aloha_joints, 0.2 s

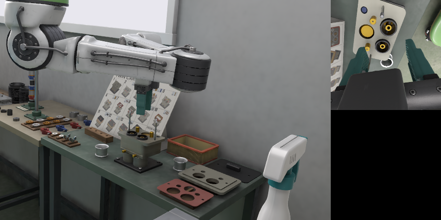R joints 57 85 -86 135 89 -96 141, 732 12 1017, 1 0 -100, -89 -46 -1, 63. Torso joints 433. Base. Camera -104 -782 1306, 75 62 -24, 65 -75 8
[0.987, 1.485, -1.500, 2.364, 1.552, -1.680, 2.465, 0.67, 0.433, 0.000, 0.000, 0.000]

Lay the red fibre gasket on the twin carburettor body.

[1.071, 1.506, -1.450, 2.393, 1.614, -1.703, 2.051, 0.77, 0.432, 0.000, 0.000, 0.000]
